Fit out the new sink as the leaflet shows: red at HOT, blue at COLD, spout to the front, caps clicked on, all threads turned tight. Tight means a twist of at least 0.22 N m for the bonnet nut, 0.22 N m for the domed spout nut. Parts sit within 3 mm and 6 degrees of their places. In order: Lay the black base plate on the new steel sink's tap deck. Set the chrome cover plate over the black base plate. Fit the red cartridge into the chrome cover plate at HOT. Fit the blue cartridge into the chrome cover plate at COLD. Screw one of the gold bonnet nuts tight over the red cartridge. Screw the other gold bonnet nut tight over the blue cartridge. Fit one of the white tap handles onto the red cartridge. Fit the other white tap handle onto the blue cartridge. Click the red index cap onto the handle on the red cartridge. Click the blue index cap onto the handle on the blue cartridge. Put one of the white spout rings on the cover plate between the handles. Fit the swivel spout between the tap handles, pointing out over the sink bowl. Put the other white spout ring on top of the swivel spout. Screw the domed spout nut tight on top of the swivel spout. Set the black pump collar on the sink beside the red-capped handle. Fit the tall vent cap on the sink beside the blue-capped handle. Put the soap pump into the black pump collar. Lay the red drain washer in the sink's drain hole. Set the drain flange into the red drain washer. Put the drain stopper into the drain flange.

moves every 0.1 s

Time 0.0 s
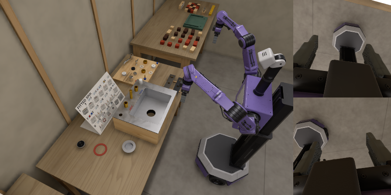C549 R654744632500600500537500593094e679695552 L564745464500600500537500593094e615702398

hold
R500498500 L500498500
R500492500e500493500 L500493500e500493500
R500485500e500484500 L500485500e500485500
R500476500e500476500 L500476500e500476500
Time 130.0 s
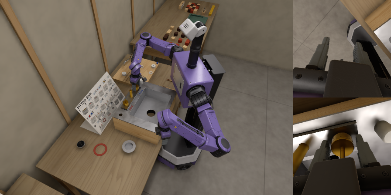C549 R479781517500600500540500592055e497721599 L523752386500600500480500598051e596735366

R500500500500483500500
hold
hold
hold
hold
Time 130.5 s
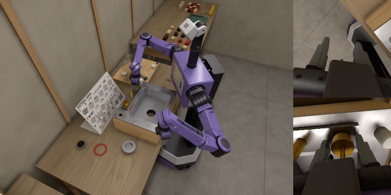C549 R479781517500600500530500595055e497721599 L523752386500600500480500598051e596735366

R500499500500500500460
R500500500500500500460
R500500500500500500460
R500500500500500500490
R500500500500504500490
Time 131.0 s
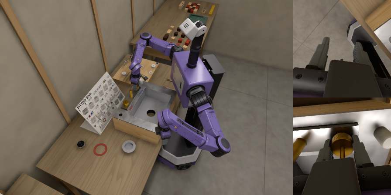C549 R479781517500600501530500595042e497721599 L523752386500600500480500598051e596735366

R500500500500522500490
R500500500500543500500
R500500500500560500500
R500500500500568500500e500513502
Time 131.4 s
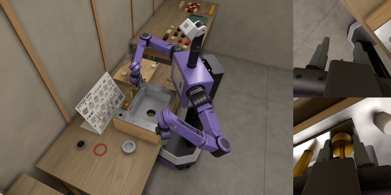C549 R479781517500600501569500573042e497722599 L523752386500600500480500598051e596735366

R500500500500571500500
R500500500500572500500
R501500500500572500500
R501500500500572501500e500513499
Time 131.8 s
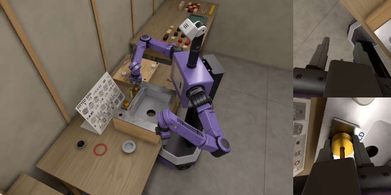C549 R478781517500600500600500502042e497726599 L523752386500600500480500598051e596735366

R501500501500572501500
R502500501500572501500
R502500501500572501500
R502500500500572501500e501515500
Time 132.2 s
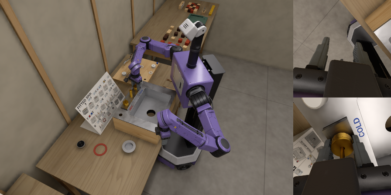C549 R478781517500600500571500430042e497730599 L523752386500600500480500598051e596735366

R502500500500571500500
R503500500501571500500
R503500500501571500500
R503500500501572500500e501517498
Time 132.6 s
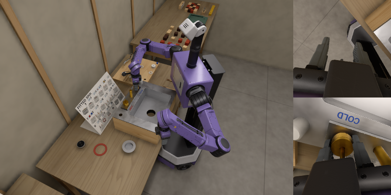C549 R478781517500600500500500400042e497734599 L523752386500600500480500598051e596735366

R503500499501572500500
R503500499501572500500
R503500499500571500500
R503500499500571500500
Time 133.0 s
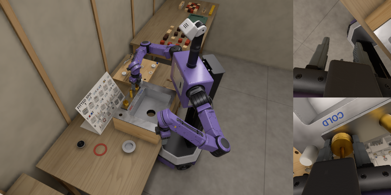C549 R478781518500600500429500430042e498740598 L523752386500600500480500598051e596735366

R503500498500571500500
R503500498500572500500e502520494
R502500498500572500500
R502500498500570500500
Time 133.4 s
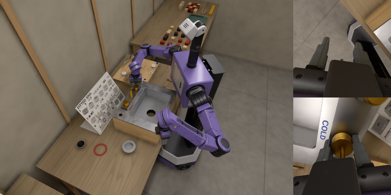C549 R478781518500600500400500502042e499745597 L523752386500600500480500598051e596735366

R502500498500563500500
R501500498500553500500
R501500498500541500500
R501500498500529500500
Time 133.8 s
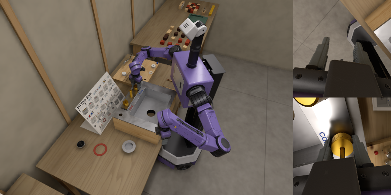C549 R479781518500600501417500556042e499750595 L523752386500600500480500598051e596735366

R501500498500517500500
R501500498500508500513
hold
hold
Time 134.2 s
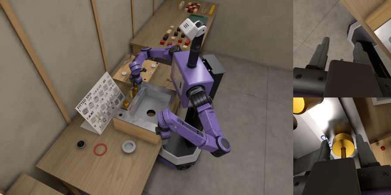C549 R479781517500600501424500565055e499751594 L523752386500600500480500598051e596735366

hold
R500500500500496500500
R500500500500478500500
R500500500500457500500
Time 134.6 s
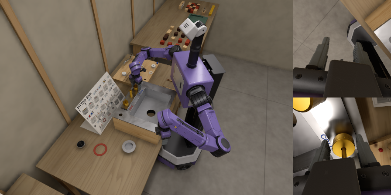C549 R479781517500600501417500556055e499751594 L523752386500600500480500598051e596735366

R500500500500439500500
R500499500500431500500
R500499500499429500500e498484505
R500499501499429499500
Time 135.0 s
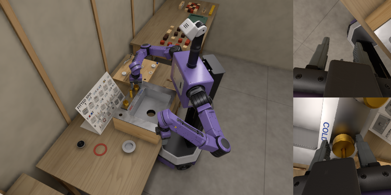C549 R479781517500600500401500485055e498745596 L523752386500600500480500598051e596735366

R500500501500429499500
R500500500500429500500
R500500500500428500500
R500500500500428500500
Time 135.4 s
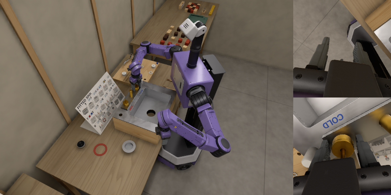C549 R479781517500600501441500419055e498740598 L523752386500600500480500598051e596735366

R500500500500428500500e499486503
R500500500499429500500
R500499500499429500500
R500499500500429499500
